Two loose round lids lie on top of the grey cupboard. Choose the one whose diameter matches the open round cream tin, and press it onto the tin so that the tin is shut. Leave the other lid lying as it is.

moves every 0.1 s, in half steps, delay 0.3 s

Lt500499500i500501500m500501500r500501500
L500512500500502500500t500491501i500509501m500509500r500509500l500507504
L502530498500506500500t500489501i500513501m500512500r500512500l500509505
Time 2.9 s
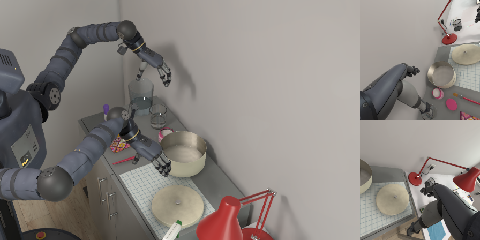C540 R484776521500600500596500473096t515488623i521606624m504606625r487607622l472604602e423730455 L482753614500600500404500527096t515512623i521394624m504394625r487393622l472396602e402739667

R500500500 L502554498500512500500t500485501i500514501m500512500r500512500l501509504
L504572499500518500500t500487500i500512500m500512500r500512500l501510504
L508588489500522500500t500488500i500511500m500512500r500512500l500508503e547644484
L513596478500524500500t500487500i500510500m500512500r500512500l500513502
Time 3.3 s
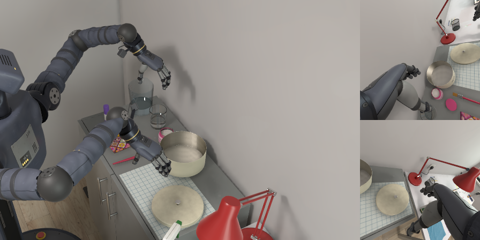C540 R484776521500600500596500473096t515488623i521606624m504606625r487607622l472604602e423730455 L482760614500600500405500531079t515501624i521407626m504405625r488405622l472404607e404748668

L516592460502524500500t500488500i500512500m500512500r500512500l500513500
L519580440500524500500t500490500i500511500m500512500r500512500l500510499e516526488
L521564424500524500500t500496500i500503500m500502500r500506500e535524479
L527548413500524500500t502477494i500512497m500506498r500505500l500504500e561546458
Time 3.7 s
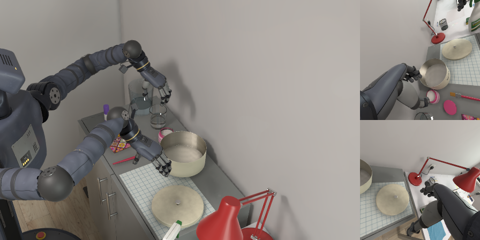C540 R485777521500600500596500473096t515488623i521606624m504606625r487607622l472604602e423730455 L485780609500600500412500547049t515485624i521421626m504420625r488420622l473419610e411772665

L530538405500524500500t500497500i500502500m500503500
L528532401500524500500t501490498i500508499m500505499
L529528399500524498500t502478492i499514496m500510498
L528528401498524498500t499506501i500497500m500500501
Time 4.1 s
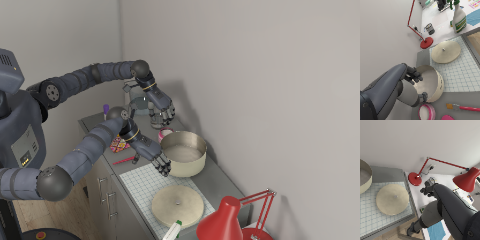C540 R485776521500600500596500473096t515488623i521606624m504606625r487607622l472604602e423729455 L490792591499600500422499563023t516469622i521433624m504428624r488428622l472426609e423781656

L526530403498524500500m500498501
L526530403500524500500i501489503
L528528403500524500500
L528528403498524498500
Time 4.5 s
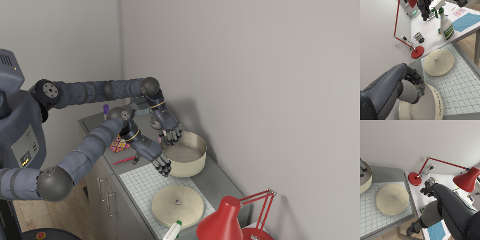C540 R484776521500600500596500473096t515488623i521606624m504606625r487607622l472604602e423729455 L496798569500600500435500576023t515469623i521433624m504431625r488428622l472426609e437790640

L528534403498524498500
L527540407500524500500
L524552417500520500500
L521566426498510498500
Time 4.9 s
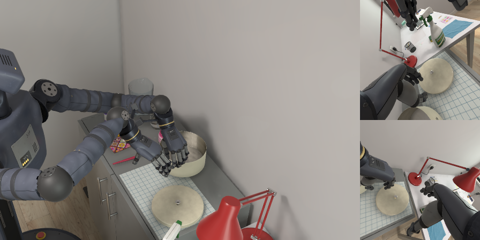C540 R485776521500600500596500473096t515488623i521606624m504606625r487607622l472604602e423729455 L503805548500600500450500587033t515477624i521429626m504429625r488428622l472426609e447793622

L514572447
L508566471
L504552486
L501534494500500500500
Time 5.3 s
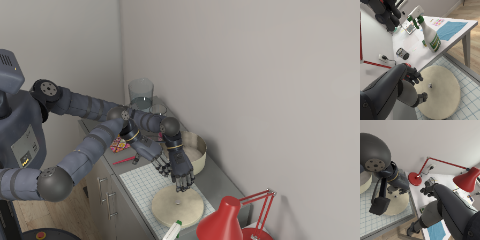C540 R485777521500600500596500473096t515488623i521606624m504606625r487607622l472604602e423729455 L508818532500600500459500591033t515477624i521429626m504429625r488428622l472426609e450797609

L500518498
L500506500
hold
hold
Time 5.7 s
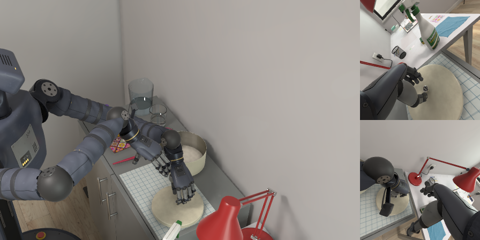C540 R485776521500600500596500473096t515488623i521606624m504606625r487607622l472604602e423729455 L508826530500600500459500591033t515477624i521429626m504429625r488428622l472426609e448800607

hold
L500502500
L502512500
L504522501498500500500
L502524500
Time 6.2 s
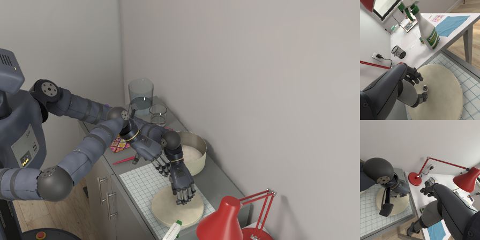C540 R485776521500600500596500473096t515488623i521606624m504606625r487607622l472604602e423729455 L508827530500600500459500591033t515477624i521429626m504429625r488428622l472426609e448801607

L500522500t500496500i500505500m500504500r500504500l500504500
L500518500t500495500r500505500l500505500
L500512500i500506500m500505500r500505500l500505500
Lt500496500i500506500m500505500r500505500l500505500
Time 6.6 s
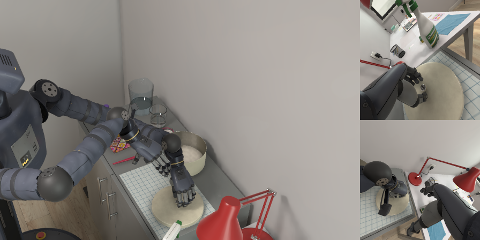C540 R485776521500600500596500473096t515488623i521606624m504606625r487607622l472604602e423729455 L509832530500600499459501591032t515477624i521430626m504430625r488429622l472427609e447803607

Lt500497500i500506500m500505500r500505500l500505500
Lt500497500i500506500m500505500r500505500l500505500
Lt500496500i500506500m500505500r500505500l500505500
Lt500501500i500501499m500505500r500505500l500505500
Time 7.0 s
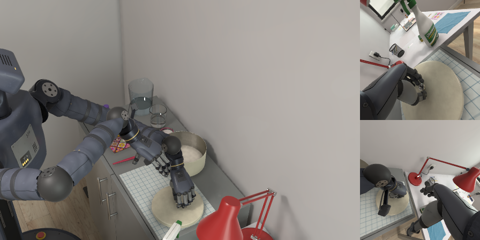C540 R485776521500600500596500473096t515488623i521606624m504606625r487607622l472604602e423729455 L509833530500600499459501591019t515471624i521438626m504436625r488436622l472434609e447803607

Lm500505500r500505500l500505500
Lm500505500r500505500l500505500
Lt501495500i499503500m500499500r500505500l500505500
Lt501490498i499505499m500499499r500503500
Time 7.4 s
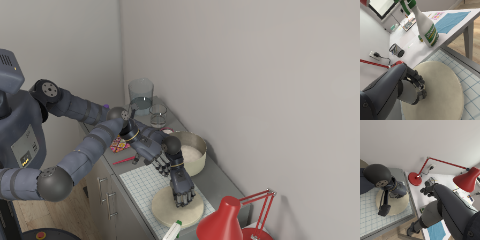C540 R485776521500600500596500473096t515488623i521606624m504606625r487607622l472604602e423729455 L509833530500600499459501591016t515472624i521440625m504442625r488442622l472440609e447803607

Lt501491498
L500498500t501491498i500506499m500502499
L500486500t501493498i500506498m500503499
L500470502i500507498
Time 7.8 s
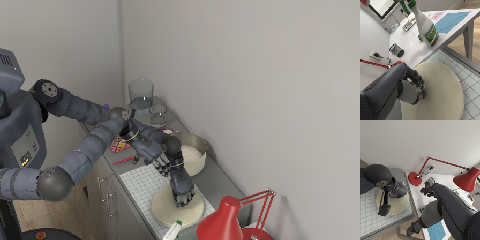C540 R485776521500600500596500473096t515488623i521606624m504606625r487607622l472604602e423729455 L509833530500600499459501591014t515470624i521440626m504441625r488447622l472445609e447803607

L499452504t500493498
L499440504
L499426506t501491498
L500416512t501490497i499507498
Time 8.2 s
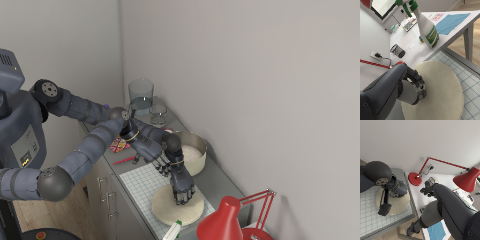C540 R485776521500600500596500473096t515488623i521606624m504606625r487607622l472604602e423729455 L509828530500600499459501591014t515470624i521440626m504442625r488447622l472445609e448801608

L502416529t501489497
L503426549
L506450572i500508497
L508474588
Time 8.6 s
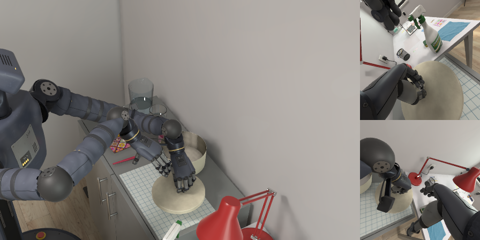C540 R485776521500600500596500473096t515488623i521606624m504606625r487607622l472604602e423729455 L509811534500600499459501591013t514469624i521440626m504442625r488447622l472445609e451794609

L509492594
L509498594
L507500594
L507500596
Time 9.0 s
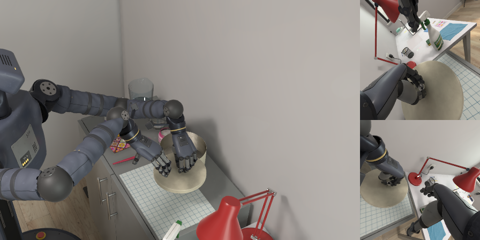C540 R485776521500600500596500473096t515488623i521606624m504606625r487607622l472604602e423730455 L510804551500600499459501591013t514469624i522441625m504442625r488447622l472445609e449791620

L507502596
L507504594
L506506584
L506508572
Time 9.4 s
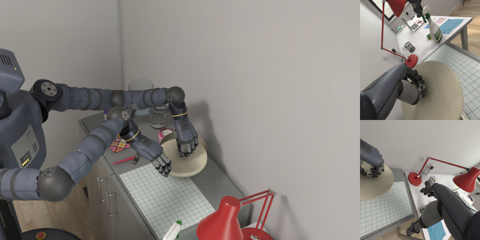C540 R485776521500600500596500473096t515488623i521606624m504606625r487607622l472604602e423729455 L512804572500600499459501591013t514469624i522441625m504442625r488447622l472445609e443790632

L504514555
L504516541t503490498
L503514525
L502510514
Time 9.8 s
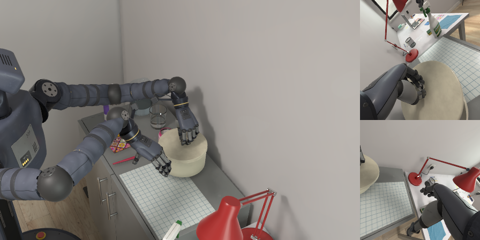C540 R485776521500600500596500473096t515488623i521606624m504606625r487607622l472604602e423729455 L513806588500600499459501591013t514469624i522441625m504442625r488447622l472445609e439788639

hold
hold
hold
hold
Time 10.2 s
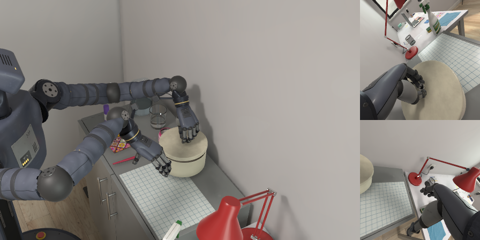C540 R485776521500600500596500473096t515488623i521606624m504606625r487607622l472604602e423729455 L514809592500600499459501591013t515469624i522440625m504442625r488447622l472445609e438789640

hold
hold
L498498498
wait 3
L499500504
L499502506
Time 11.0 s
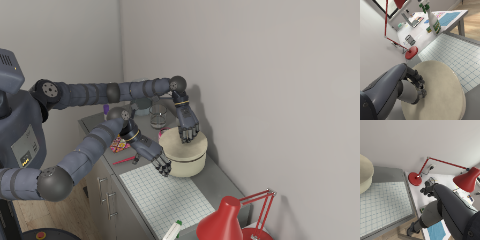C540 R485776521500600500596500473096t515488623i521606624m504606625r487607622l472604602e423729455 L514809592500600499459501591013t515469624i522440625m504442625r488447622l472445609e438789640

L499502506
L499500504
hold
hold
L498500500
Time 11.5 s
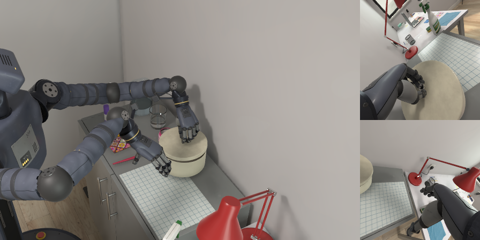C540 R485776521500600500596500473096t515488623i521606624m504606625r487607622l472604602e423729455 L514809593500600499459501591013t515469624i522440625m504442625r488447622l472445609e437789640

L498504500
L500510500
L500512500
L500514500t501490497i499509497
L500512500
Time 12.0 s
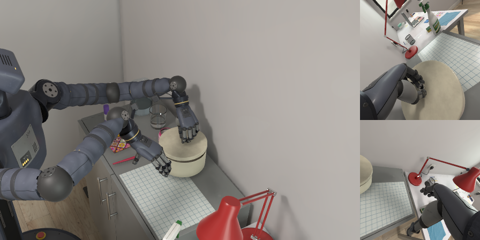C540 R485776521500600500596500473096t515488623i521606624m504606625r487607622l472604602e423729455 L514810593500600499459501591013t515469624i522440625m504442625r488447622l472445609e437789640

L498512500
L498512500
L500512500
L500512498
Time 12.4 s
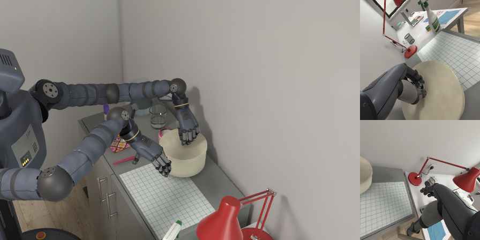C540 R485776521500600500596500473096t515488623i521606624m504606625r487607622l472604602e423729455 L514813593500600499459501591013t515469624i522441625m504442625r488447622l472445609e436790641

L500512498
L498514500
L498520500
L500522500
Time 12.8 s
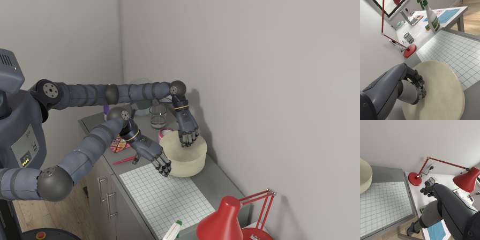C540 R485776521500600500596500473096t515488623i521606624m504606625r487607622l472604602e423729455 L514815593500600499459501591013t514469624i522441625m504442625r488447622l472445609e436791640

L500526500
hold
L500528500t502489497i499506498
hold
